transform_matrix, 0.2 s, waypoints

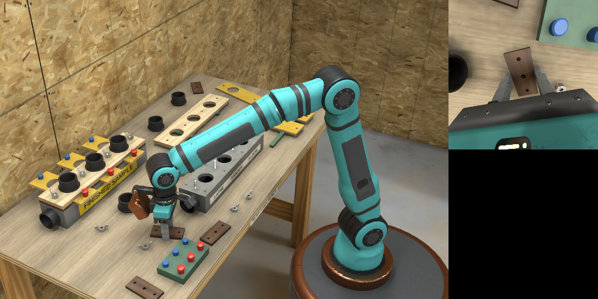R 573 477 14, -1 0 -100, -29 96 0, 46. Base. Camera -120 1549 1157, 35 -75 -56, -91 -42 -1
matrix: -0.957 -0.289 -0.006 0.573 -0.289 0.957 0.000 0.477 0.006 0.002 -1.000 0.014; gripper: 0.046
base: 0.000 0.000 0.000

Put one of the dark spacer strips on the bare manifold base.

matrix: -0.961 -0.277 -0.007 0.573 -0.277 0.961 0.001 0.477 0.006 0.003 -1.000 0.024; gripper: 0.035
base: 0.000 -0.001 0.000
